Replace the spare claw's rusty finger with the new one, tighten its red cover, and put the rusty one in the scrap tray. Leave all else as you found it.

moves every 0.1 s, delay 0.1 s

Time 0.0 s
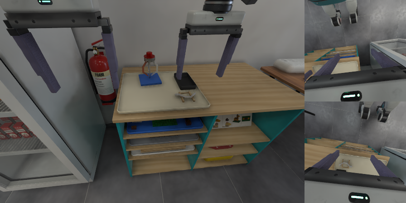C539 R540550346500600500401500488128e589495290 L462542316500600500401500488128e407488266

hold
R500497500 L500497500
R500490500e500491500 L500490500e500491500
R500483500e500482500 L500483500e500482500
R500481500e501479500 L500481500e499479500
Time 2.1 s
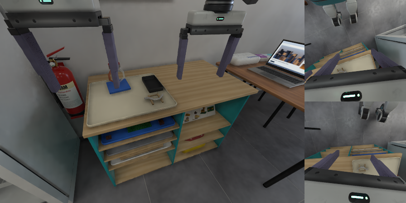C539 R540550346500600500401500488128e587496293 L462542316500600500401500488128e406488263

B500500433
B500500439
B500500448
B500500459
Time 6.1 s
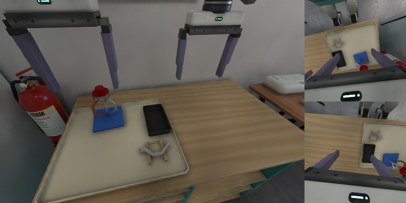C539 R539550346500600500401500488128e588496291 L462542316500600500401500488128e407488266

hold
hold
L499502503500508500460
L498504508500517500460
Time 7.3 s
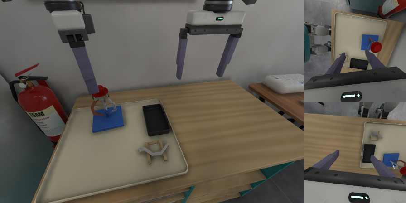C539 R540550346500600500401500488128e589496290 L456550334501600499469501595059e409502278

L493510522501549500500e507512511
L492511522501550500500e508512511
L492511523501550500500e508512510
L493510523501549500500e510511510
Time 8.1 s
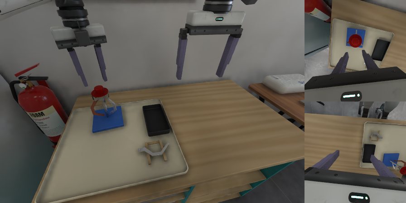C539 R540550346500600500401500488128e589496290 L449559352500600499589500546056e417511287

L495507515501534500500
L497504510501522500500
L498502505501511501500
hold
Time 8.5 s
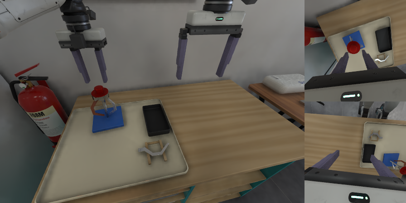C539 R540550346500600500401500488128e589496290 L447562358500600500600500502056e423514290

hold
L500500500500500500500
L500500500
hold
L500500500
L498502502500504500500
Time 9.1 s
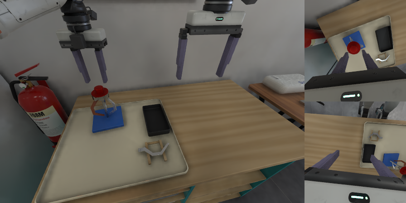C539 R540550346500600500401500488128e589496290 L447562358500600500600500501056e423514290

L497506504500508500500
L496512505500509500500
L496516505500509500500
L498519503
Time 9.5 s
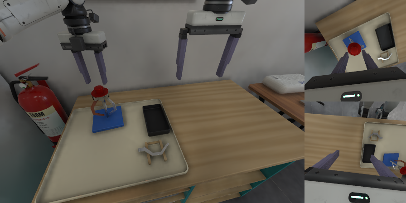C539 R540550346500600500401500488128e589496290 L446565360500600500600500491056e424516291

L500519501
L500516500
L499511500
L500505500
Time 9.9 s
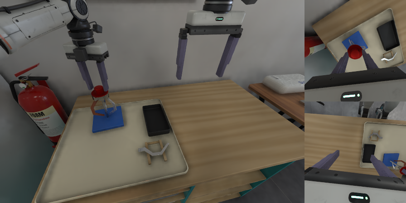C539 R540550346500600500401500488128e589496290 L446573360500600500599500487056e421520291

hold
L500500500
hold
L500500500500501500460
L500500500500501500460
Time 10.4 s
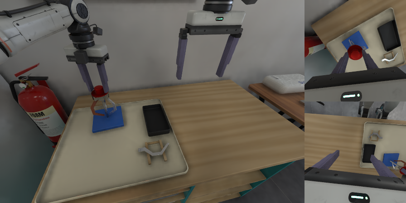C539 R540550346500600500401500488128e589496290 L446574360500600500599500487056e420521291

L500500500500500500460
hold
L500500500500500500460
L500500500500500500490
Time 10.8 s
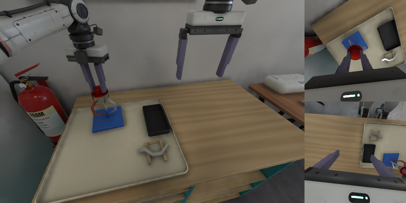C539 R540550346500600500401500488128e589496290 L446574360500600500599500486035e420521291

L500500500500496500490
L500500500500475500490e500497499
L500500500500452500500
L499500500500442500500
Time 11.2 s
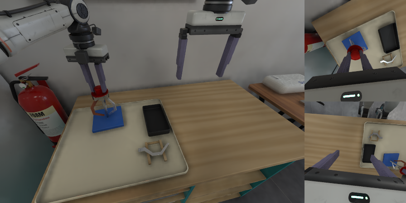C539 R540550346500600500401500488128e589496290 L446574360500600500600500502034e420520291

L499500500500441500500e500496499
L499500500500442500500
L499500500500442500500
L499500500500441500500
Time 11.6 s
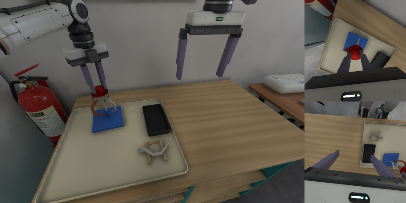C539 R540550346500600500401500488128e589496290 L446574360500600500562500579034e421519291

L499500500500441500500e500496499
L499500500500441500500
L499500499500441500500
L499500499500442500500
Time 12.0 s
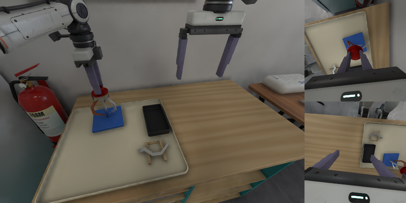C539 R540550346500600500401500488128e589496290 L446574361500600500476500597034e421519291

L499500499499442500500e501496498
L499500499499441500500
L499500499499441500500
L499500498499442500500
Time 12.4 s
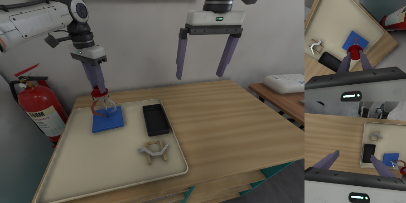C539 R540550346500600500401500488128e589496290 L446574361500600501405500531034e421517290

L499500498499442500500e501496499
L500500498499441500500
L500500498499441499500
L500500499500442499500e500496499
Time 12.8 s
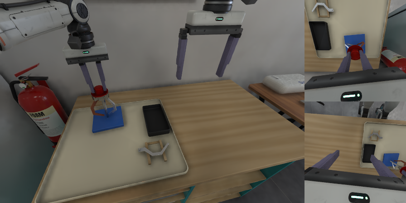C539 R540550346500600500401500488128e589496290 L446574361500600501411500455034e421517290

L500500499500442500500
L500500499500442500500
L500500499500441499500e500495499
L500500499500441499500
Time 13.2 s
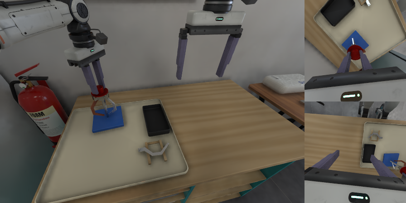C539 R540550346500600500401500488128e589496290 L446574361500600500479500402034e422515290

L500500499500446500500
L500500500500467500500
L500500500500488500500
hold
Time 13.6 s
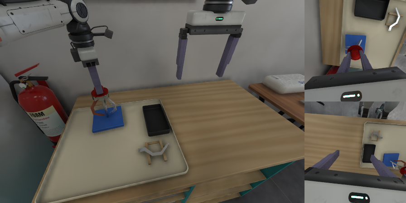C539 R540550346500600500401500488128e589496290 L446574360500600500550500413034e422514289

hold
L500500500500500500510
L500500500500500500508
hold
hold
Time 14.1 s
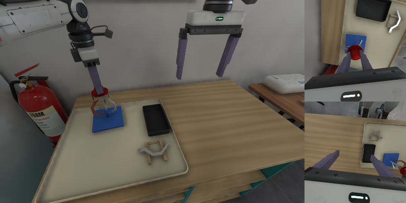C539 R540550346500600500401500488128e589496290 L446574360500600500552500415039e422514289

L500500500500504500500
L500500500500524500500
L500500500500545500500e501500501
L500500500500553500500
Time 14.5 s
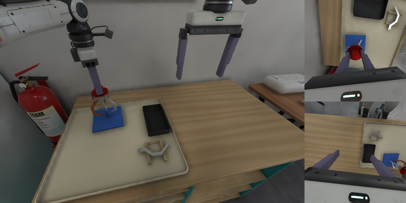C539 R540550346500600500401500488128e589496290 L446574360500600500538500407043e421515290

L500500500500554500500
L500500500500555500500
L500500500500555500500e500502501
L500500500500555500500
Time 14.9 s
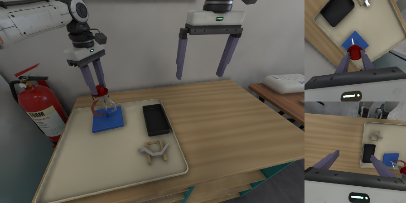C539 R540550346500600500401500488128e589496290 L446574360501600500457500410043e421516290

L500500500500555500500
L500500500500554501500e501501500
L500500500501554500500
L500500500500555500500
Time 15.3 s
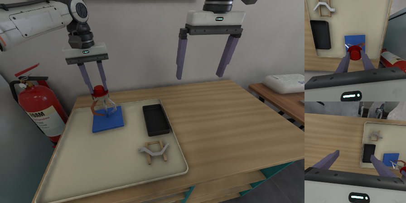C539 R540550346500600500401500488128e589496290 L446574360500600500404500471043e421517290

L499501500500555500500
L501500500500555500500e500500499
L500500500500555500500
L501499500501555500500
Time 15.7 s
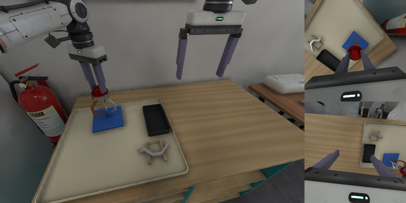C539 R540550346500600500401500488128e589496290 L446574360501600500421501561043e421518290

L500500500501555500500
L499500500500555501500e501500500
L500501500500555501500
L501500500500554500500
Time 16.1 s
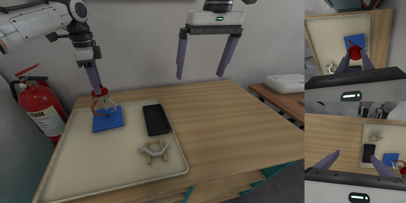C539 R540550346500600500401500488128e589496290 L446574360500600500483500599043e421519291

L500500500500554500500
L500500501500555500500e501499499
L500500500500551500500
L500499500500532500500
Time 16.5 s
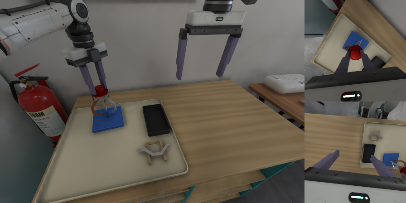C539 R540550346500600500401500488128e589496290 L446574360500600500562500578043e421520291

hold
hold
hold
L500500500500500500460
L500500500500500500460
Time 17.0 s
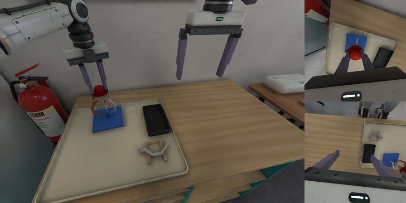C539 R540550346500600500401500488128e589496290 L446574360500600500581500558042e421520291

L500500500500500500460
L499500500500500500465
hold
hold
L500500500500487500500
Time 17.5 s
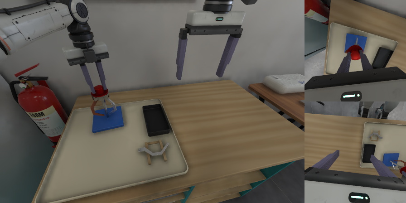C539 R540550346500600500401500488128e589496290 L446574361500600500582500558035e421520291

L500500500500465500500
L499500500500450500500
L499500499500446500500e498496498
L499500499500445500500
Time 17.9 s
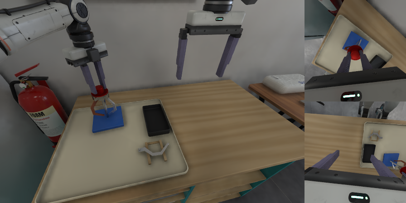C539 R540550346500600500401500488128e589496290 L446574361500600500548500588035e421520291

L499500500500445500500
L499500500500445500500e500497499
L499500499500445500500
L499500499499445500500
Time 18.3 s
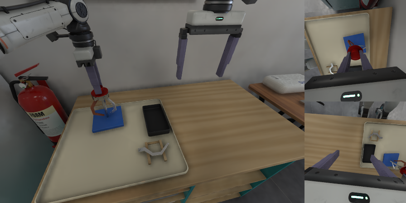C539 R540550346500600500401500488128e589496290 L446573361501600500466500594035e421518291

L499500499499445500500
L499500499499445500500e502496499
L499500499499445500500
L500500499499445500500
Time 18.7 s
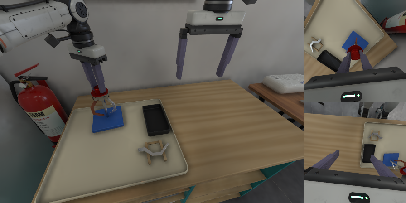C539 R540550346500600500401500488128e589496290 L446573361500600500404500527035e421517290

L500500499500446500500
L500500499500446500500e500496499
L499500499499445499500
L500500499499445499500
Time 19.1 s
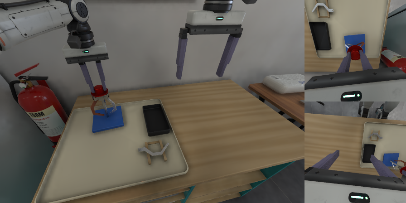C539 R539550346500600500401500488128e589496290 L446573361500600500415500447035e421516290

L500500499500445500500e501496499
L500500499500445500500
L500500499500445500500
L500500499500445500500e501495499
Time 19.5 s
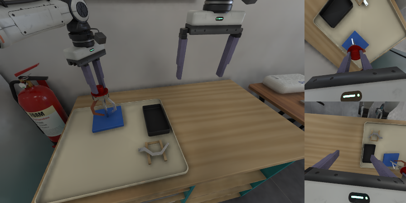C539 R540550346500600500401500488128e589496290 L446573361500600500473500404035e422515290

L500500499500445500500
L500500499500445500500
L500500499500446500500
L500500499500458500500e501496499
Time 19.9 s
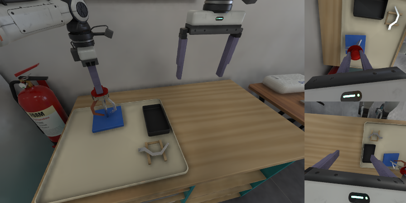C539 R540550346500600500401500488128e589496290 L446573360500600500554500416035e422514289

L500500499500480500500
hold
hold
L500500500500500500510
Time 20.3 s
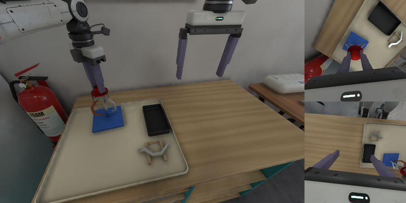C539 R540550346500600500401500488128e589496290 L446573360500600500582500443035e422513289

L500500500500500500508
hold
hold
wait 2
L500500500500504500500
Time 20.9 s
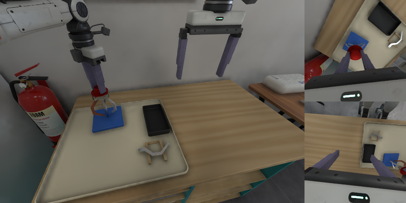C539 R540550346500600500401500488128e589496290 L446573361500600500582500443043e422513289

L500500500500524500500
L500500500500544500500
L500500500500553500500e500502501
L500500499500555500500
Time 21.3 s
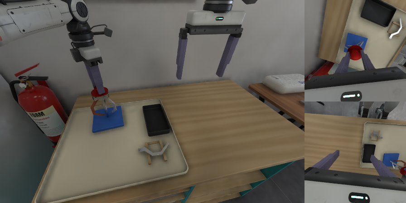C539 R540550346500600500401500488128e589496290 L446573361500600500557500418043e422514289

L500500500500555500500
L499501500500554500500e500502502
L500501500500554500500
L500499500500555500500
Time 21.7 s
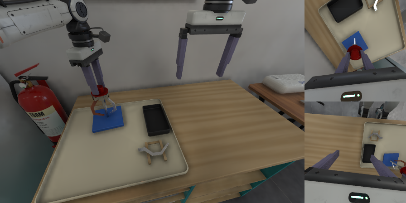C539 R540550346500600500401500488128e589496290 L446573360500600500477500403043e421515290

L500500500500555501500
L500500500500555501500e501500500
L500500500500555500500
L500500500500554500500
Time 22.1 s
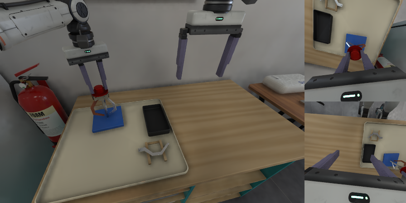C539 R540550346500600500401500488128e589496290 L446573360500600500412500453043e421516290

L500501500500554500500
L500500500500555500500e500501500
L500499500500555500500
L500499500500555500500
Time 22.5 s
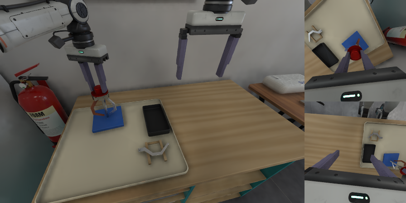C539 R540550346500600500401500488128e589496290 L446574360500600500406500534043e421518290

L500501500500555500500e500500500
L500501500500554500500
L500500500501554500500
L500500500501555500500
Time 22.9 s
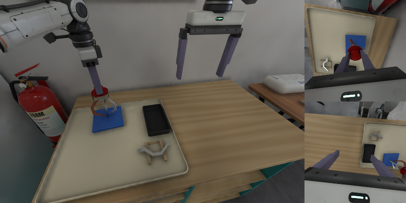C539 R540550346500600500401500488128e589496290 L446573360500600500462500593043e421518291

L500500500500555500500
L500500500500555500500e502499501
L500500500500555500500
L500499500501551500500
